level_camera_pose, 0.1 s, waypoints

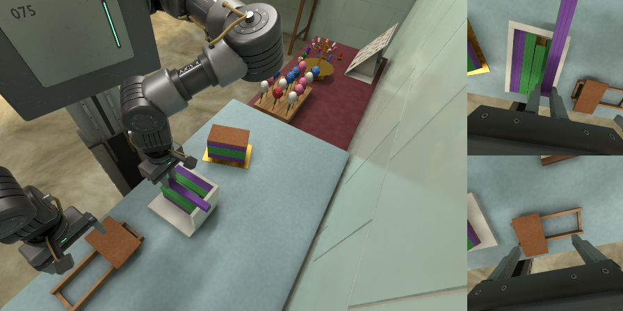R -336 583 154, 0 100 0, -55 0 -83, 101. L -155 566 339, 1 100 0, -56 0 -83, 18. Base. Camera 741, 4 79 61, 100 -5 0
R416646288500600500445500417101 L461641335501600500444500417018 B500500500

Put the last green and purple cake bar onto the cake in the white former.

R414646281500600499444500417101 L453641339499600499444499417016
